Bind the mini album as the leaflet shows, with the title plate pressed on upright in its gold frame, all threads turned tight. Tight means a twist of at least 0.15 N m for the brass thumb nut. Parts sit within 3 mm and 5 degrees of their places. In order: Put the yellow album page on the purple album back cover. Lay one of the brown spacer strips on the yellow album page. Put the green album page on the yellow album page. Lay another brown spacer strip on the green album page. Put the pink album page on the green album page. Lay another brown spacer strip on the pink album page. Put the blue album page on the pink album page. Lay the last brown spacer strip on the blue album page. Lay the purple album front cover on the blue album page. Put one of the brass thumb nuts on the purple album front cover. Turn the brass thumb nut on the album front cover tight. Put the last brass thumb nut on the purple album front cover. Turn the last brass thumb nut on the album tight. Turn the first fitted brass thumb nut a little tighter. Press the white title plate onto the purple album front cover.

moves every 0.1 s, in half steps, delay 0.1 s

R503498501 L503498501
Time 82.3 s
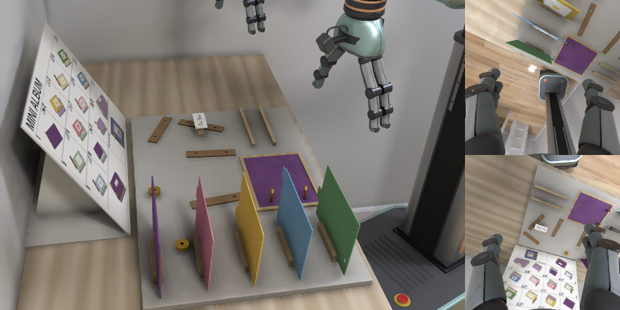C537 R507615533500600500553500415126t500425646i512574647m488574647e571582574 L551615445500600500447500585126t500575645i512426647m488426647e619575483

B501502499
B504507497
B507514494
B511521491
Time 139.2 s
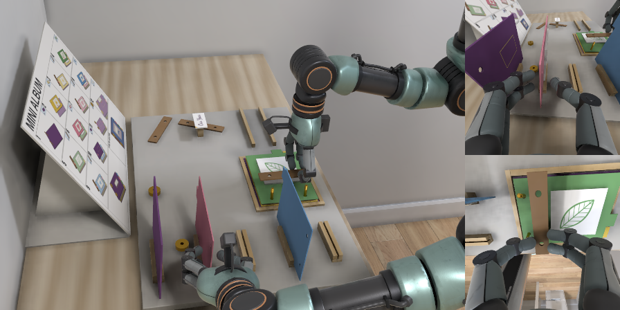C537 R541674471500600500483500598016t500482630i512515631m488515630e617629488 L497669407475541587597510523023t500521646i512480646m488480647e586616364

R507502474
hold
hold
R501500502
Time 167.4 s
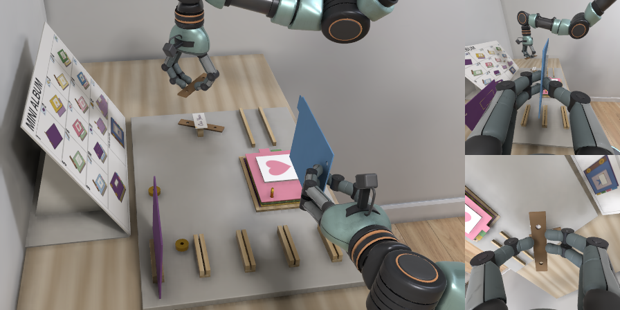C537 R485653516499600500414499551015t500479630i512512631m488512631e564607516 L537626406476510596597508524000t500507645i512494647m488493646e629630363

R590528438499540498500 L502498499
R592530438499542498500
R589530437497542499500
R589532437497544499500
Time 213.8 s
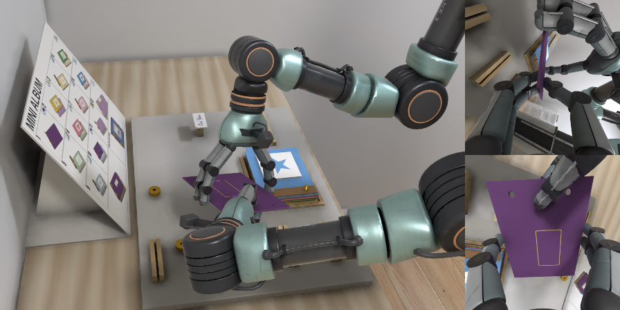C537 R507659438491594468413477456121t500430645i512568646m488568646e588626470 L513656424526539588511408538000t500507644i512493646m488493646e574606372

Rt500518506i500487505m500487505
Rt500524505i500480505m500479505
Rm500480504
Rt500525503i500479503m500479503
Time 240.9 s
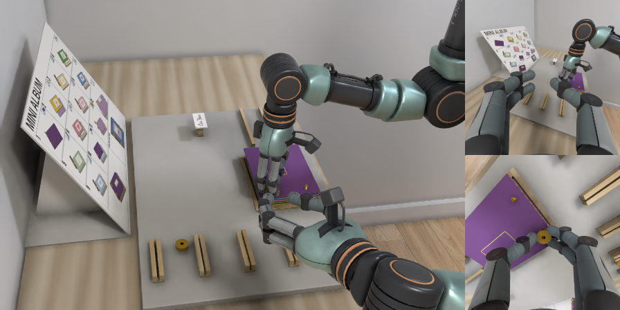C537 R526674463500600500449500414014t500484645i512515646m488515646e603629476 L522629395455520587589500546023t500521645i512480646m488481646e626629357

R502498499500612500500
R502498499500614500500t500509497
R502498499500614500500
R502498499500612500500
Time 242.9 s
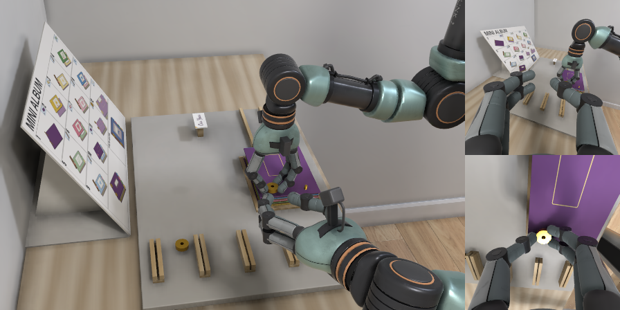C537 R526674462500600500594500535015t500483645i512515646m488516646e603629476 L522629395455520587589500546023t500521645i512480646m488481646e626629357

R503498501500498500500t500506498i500496499m500496499
R503498501500494500500t500501500i500499500m500499500
R503498501500484500500t500499500i500501500m500501500
R503498501500468500500t500498500i500503500m500503500
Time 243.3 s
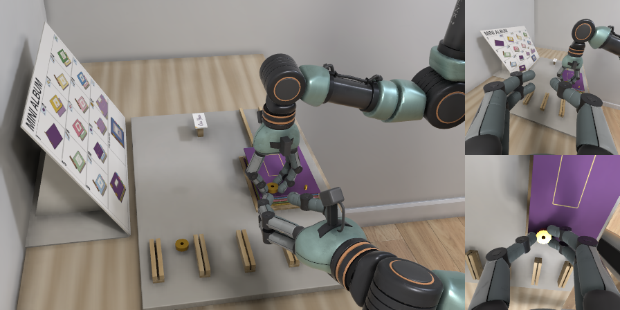C537 R526674462500600500593500536016t500483645i512515646m488516646e603629476 L522629395455520587589500546023t500521645i512480646m488481646e626629357

R503500501500436500500t500497500i500504500m500504500
R502500499500406500500
R502498499501392502500
R502498499501388502500t500499500i500502500
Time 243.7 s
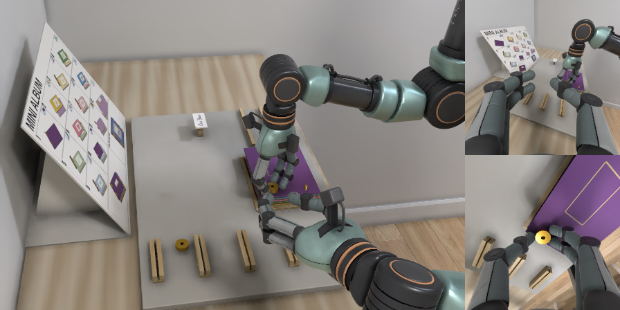C537 R526674462500600500559500581023t500479645i512519647m488520646e603629476 L522629395455520587589500546023t500521645i512480646m488481646e626629357

R504498500500390500500t500499500m500501500
R503498501500388500500t500499500m500501500
R503498501500388500500t500499500i500501500
R503498501500388500500m500501500
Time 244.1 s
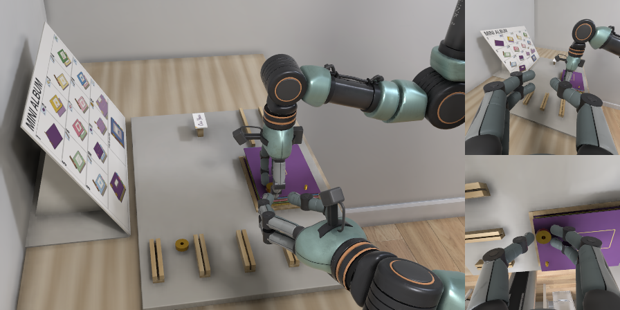C537 R526674462500600500478500598025t500478646i512521647m488521646e604629475 L522629395455520587589500546023t500521645i512480646m488481646e626629357

R503498501500390500500
R504498503500390500500
R504498503500388500500
R503498501500388500500
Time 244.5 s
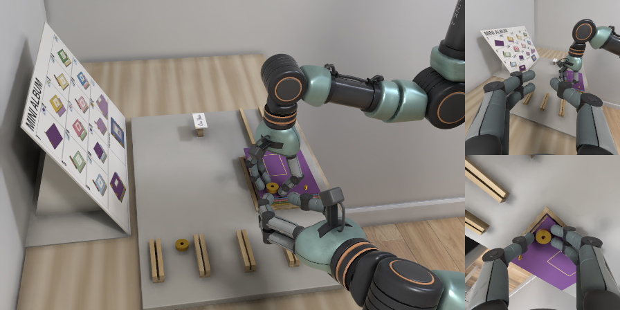C537 R527674462500600500413500549026t500478646i512521647m488521646e604629476 L522629395455520587589500546023t500521645i512480646m488481646e626629357

R501498502500388500500
R501498502500388500500
R501500502500388500500
R501500502500390500500
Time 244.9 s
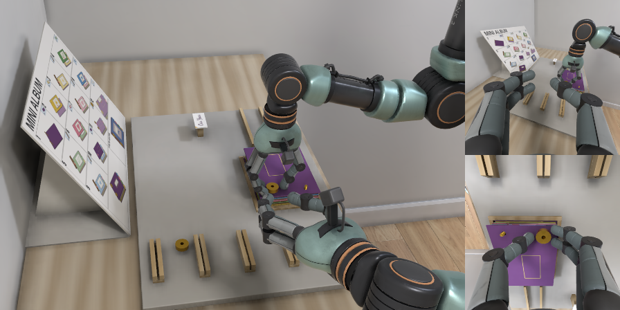C537 R527674463500600500405500468026t500478646i512521647m488521646e604629476 L522629395455520587589500546023t500521645i512480646m488481646e626629357

R501498502500388500500
R501498502500386500500
R501498502500390500500
R500498500500388500500
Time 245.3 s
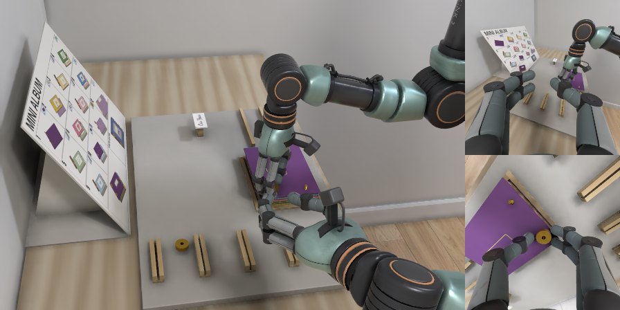C537 R526674463500600500461500408026t500478646i512521647m488521646e603629476 L522629395455520587589500546023t500521645i512480646m488481646e626629357

R500498500500388500500
R500498500500388500500
R500498500500386500500
R500498500500386500500
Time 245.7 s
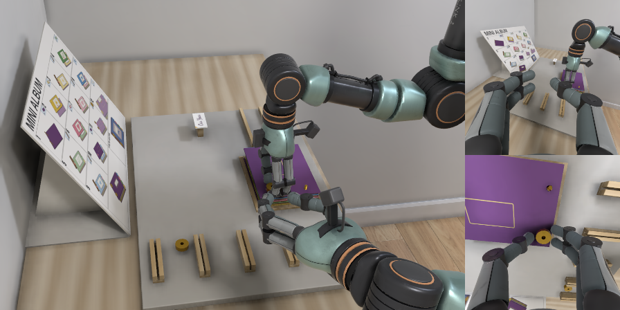C537 R526674463500600500543500410026t500478646i512521647m488521646e603629476 L522629395455520587589500546023t500521645i512480646m488481646e626629357

R502498499500388500500
R502498499500390500500
R502500499500390500500
R502500499500424500500
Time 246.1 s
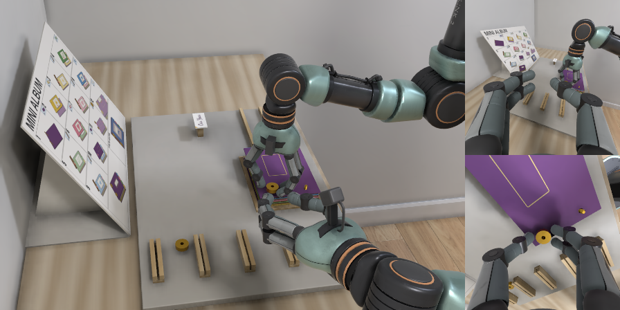C537 R526674463500600500596500472026t500478646i512521647m488521646e603629476 L522629395455520587589500546023t500521645i512480646m488481646e626629357

R502498499500466500500
hold
hold
Rt500502500i500498500m500499500
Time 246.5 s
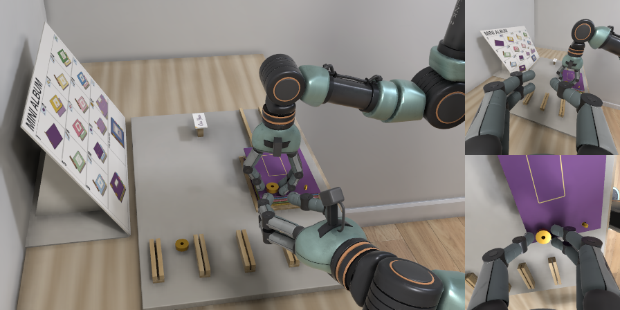C537 R526674463500600500600500497026t500478646i512521647m488521646e603629475 L522629395455520587589500546023t500521645i512480646m488481646e626629357

Rt500505500i500495500m500496500
Rt500505500i500495500
Rt500504500i500495500m500496500
Ri500499500m500499500
Rt500507497i500495498m500496499
Rt500513494i500490496m500492497
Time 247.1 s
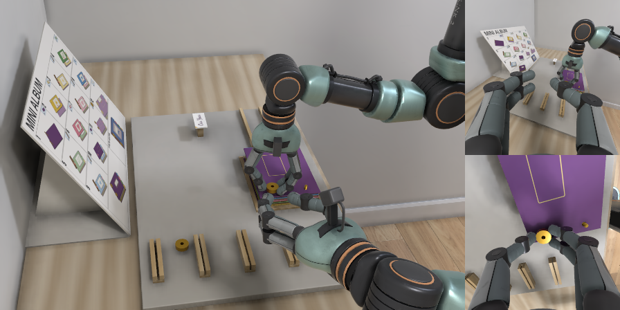C537 R526674463500600500600500497019t500482646i512517647m488517646e603629475 L522629395455520587589500546023t500521645i512480646m488481646e626629357

R503498501500534500500t500512495
R503498501498580501500
R504498503498604501500t500508498i500493498m500496499
R504496503500612500500
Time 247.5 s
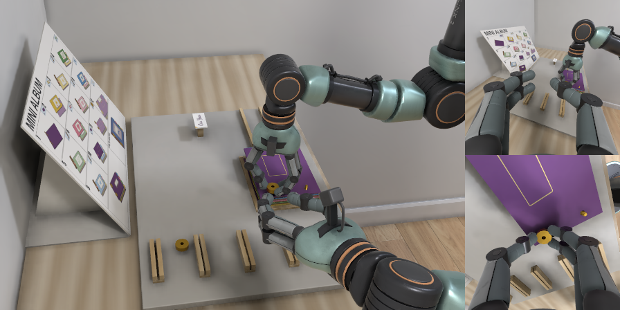C537 R526674463500600500591500459015t500484645i512516646m488516646e603629476 L522629395455520587589500546023t500521645i512480646m488481646e626629357

R503496501500610500500t500508497
R503498501500612500500
R503498501500610500500t500507498i500493498
R502498499500610500500t500506498m500496499
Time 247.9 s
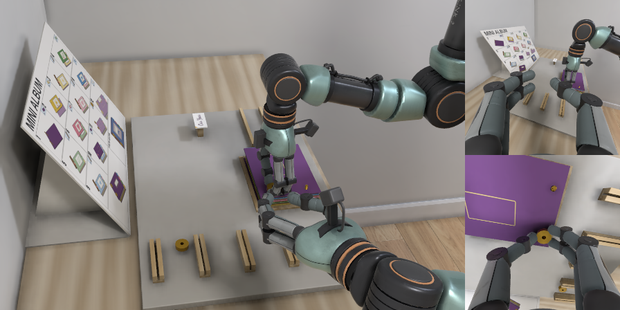C537 R526674463500600500531500405016t500484645i512517647m488516646e603629476 L522629395455520587589500546023t500521645i512480646m488481646e626629357

R502498499500612500500i500494498
R502498499500614500500m500497499
R502498499500610500500
R502498499500612500500
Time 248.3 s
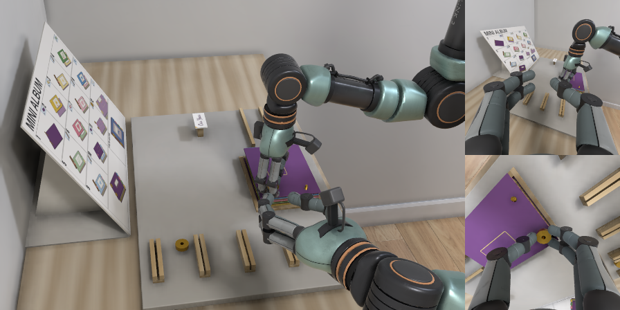C537 R527674463500600500449500414016t500483645i512517647m488516646e603629476 L522629395455520587589500546023t500521645i512480646m488481646e626629357

R502498499500612500500t500506498
R502498499500614500500i500495498
R502498499500612500500
R502498499501610502500
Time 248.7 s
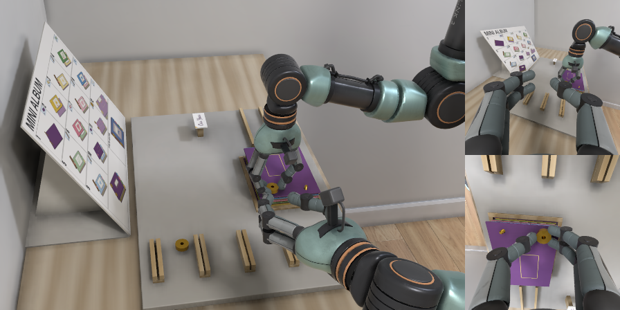C537 R527674463501600500402501481016t500483646i512517647m488516646e603629476 L522629395455520587589500546023t500521645i512480646m488481646e626629357

R500498500501612502500t500505498m500498499
R500498500500614500500
R500498500500612500500t500506498m500497499
R500498500500612500500
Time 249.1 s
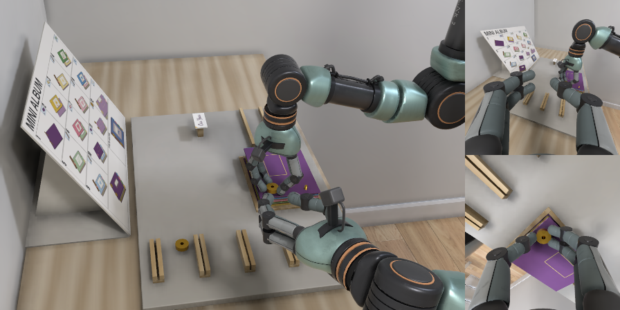C537 R526674462501600500420500561017t500483646i512516646m488516646e604629475 L522629395455520587589500546023t500521645i512480646m488481646e626629357

R501498502500610500500t500507497
R501498502501612502500
R500498500501610502500 L503498501
R501498502500612500500i500494498
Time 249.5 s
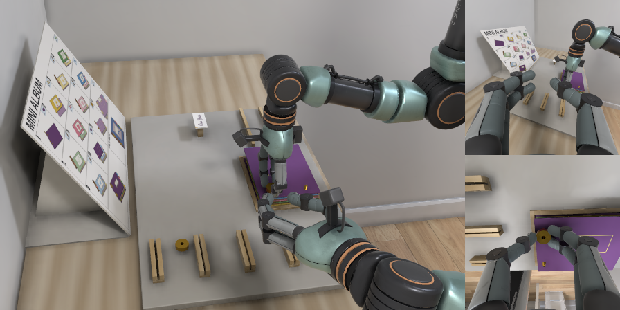C537 R526674462500600500481500598016t500483645i512516646m488516646e603629475 L522629395455520587589500546023t500521645i512480646m488481646e626629357

R501498502498612501500t500508497m500496498
R501498502500612500500
R501498502500612500500m500496499
R501498502500612500500i500493498
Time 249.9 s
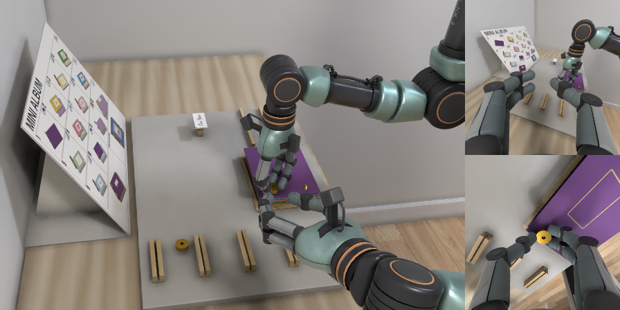C537 R526674462500600500568500573016t500483645i512516646m488516646e603629475 L522629395455520587589500546023t500521645i512480646m488481646e626629357

R501498502500580500500t500509497m500495499
R503498501500534500500t500508497
R503498501
Rm500496499
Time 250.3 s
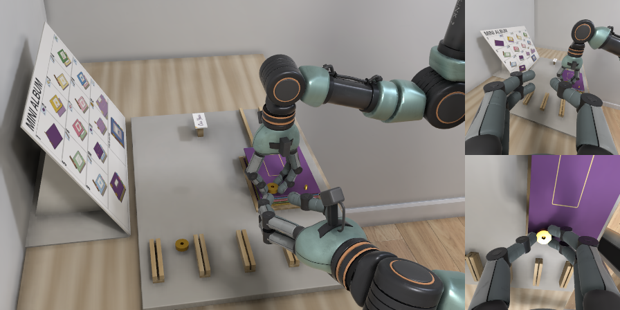C537 R526674462500600500594500534016t500483645i512516646m488516646e603629476 L522629395455520587589500546023t500521645i512480646m488481646e626629357

Rt500507498i500494498m500497499
R503498501500498500500t500503499i500497499m500498499
R503498501500494500500t500499500i500501500m500501500
R503498501500486500500t500498500i500502500m500502500
R503498501500476500500t500497500i500503500m500503500
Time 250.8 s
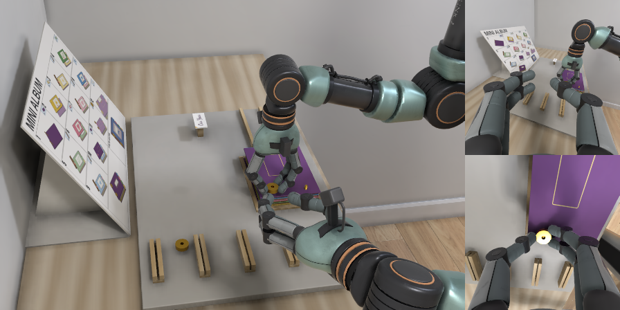C537 R526674462500600500593500537018t500482645i512517647m488516646e603629476 L522629395455520587589500546023t500521645i512480646m488481646e626629357

R502498499500446500500t500497500i500503500m500504500
R502498499500412500500i500503500m500503500
R502498499500396500500t500498500
R503500501500388500500m500501500
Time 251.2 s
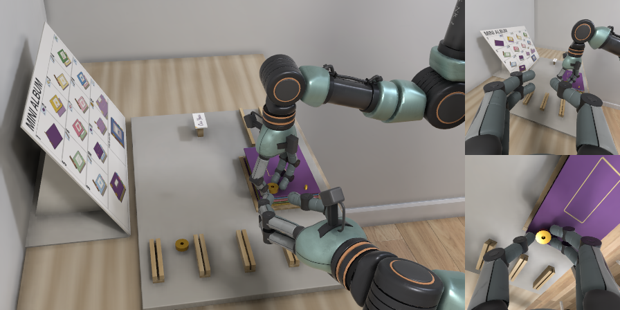C537 R526674462500600500564500577024t500479646i512520647m488520646e603629475 L522629395455520587589500546023t500521645i512480646m488481646e626629357

R503500501498388501500m500501500
R504498500498388501500
R504498500500388500500
R503498501500390500500
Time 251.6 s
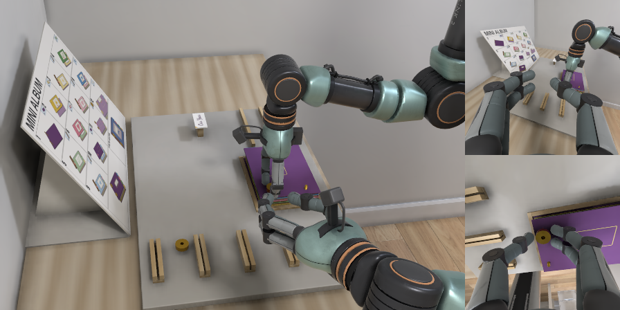C537 R526674462500600500485500599026t500478646i512521647m488521646e603629476 L522629395455520587589500546023t500521645i512480646m488481646e626629357

R503498501500390500500
R503498501501388502500
R503498501500388500500
R501498502500390500500
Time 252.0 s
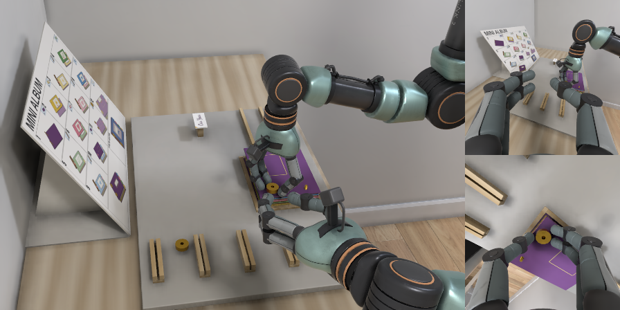C537 R527674462500600500416500554026t500478646i512521647m488521646e604629475 L522629395455520587589500546023t500521645i512480646m488481646e626629357

R501498502500390500500
R504498503500388500500
R501498502500390500500
R501498502500388500500
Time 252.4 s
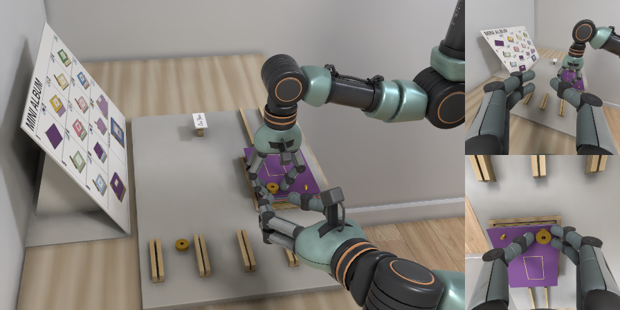C537 R527674463500600500403500474026t500478646i512521647m488521646e604629476 L522629395455520587589500546023t500521645i512480646m488481646e626629357

R501498502500386500500
R501498502500386500500
R501498502500388500500
R500498500500388500500
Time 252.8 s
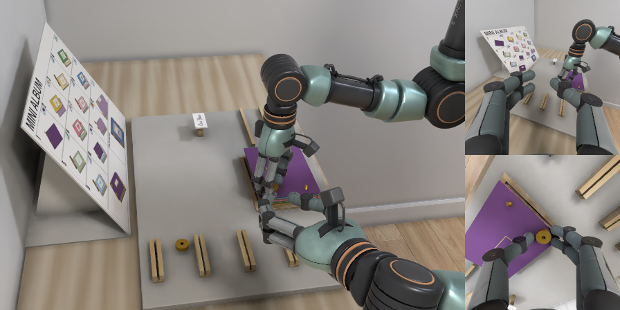C537 R526674463500600500456500410026t500478646i512521647m488521646e604629476 L522629395455520587589500546023t500521645i512480646m488481646e626629357

R500500500500390500500
R500500500500388500500
R500498500500388500500
R500498500500390500500
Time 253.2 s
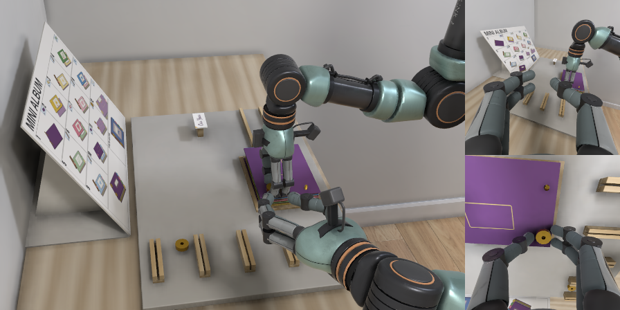C537 R526675463500600500537500407026t500478646i512521647m488521646e603629476 L522629395455520587589500546023t500521645i512480646m488481646e626629357

R502498499500388500500
R502498499500388500500
R502498499500386500500
R502498499500406500500
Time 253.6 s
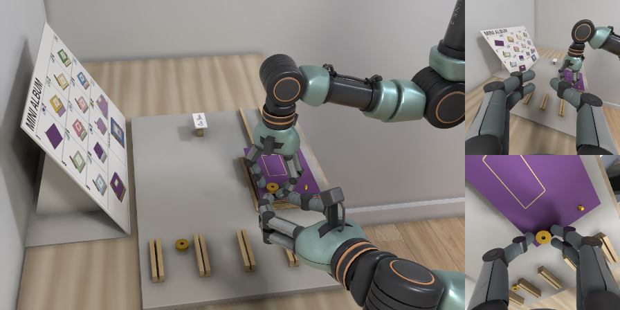C537 R526674463500600500594500466026t500478646i512521647m488521646e603629476 L522629395455520587589500546023t500521645i512480646m488481646e626629357

R502498499500454500500
hold
hold
Rt500503500i500497500m500498500
Rt500505500i500495500m500496500
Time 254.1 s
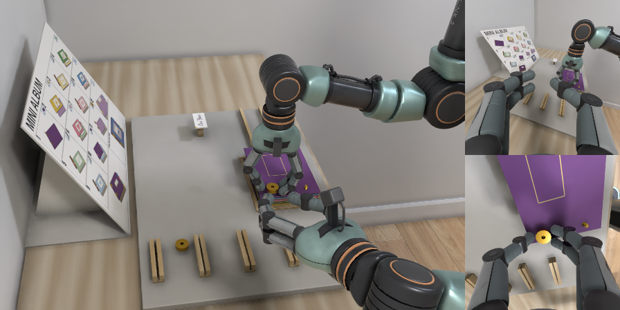C537 R526674463500600500600500496026t500478646i512521647m488521646e603629476 L522629395455520587589500546023t500521645i512480646m488481646e626629357

Rt500505500
Rt500504500i500496500m500496500
Rt500502499i500499499m500501500
Rt500506497i500496498m500497499
R503500501500504500500t500510496i500493498m500494498
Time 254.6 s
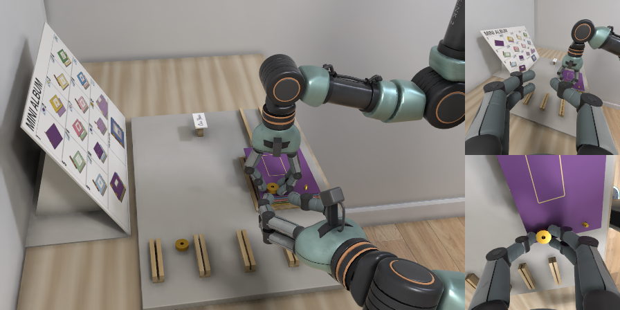C537 R526674463500600500600500496018t500482646i512517647m488518646e603629476 L522629395455520587589500546023t500521645i512480646m488481646e626629357

R503498501500540500500t500512495i500492497m500492497
R503498501498584501500t500512495i500491497m500492497
R501498502499608503500
R503496501500610500500t500512496i500491497m500492498
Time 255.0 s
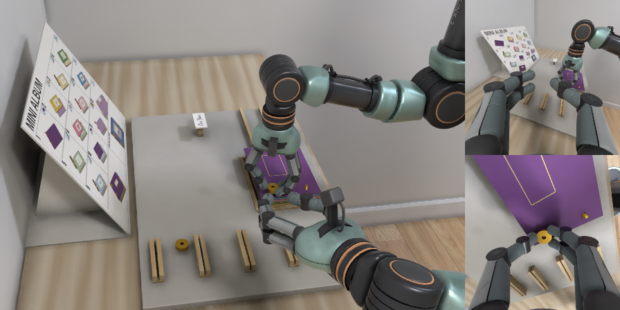C537 R526675463500600500594500465014t500484644i512515646m488516645e603629476 L522629395455520587589500546023t500521645i512480646m488481646e626629357

R503496501500612500500
R503498501500614500500
R503498501500612500500
R503498501500610500500t500510496m500493498
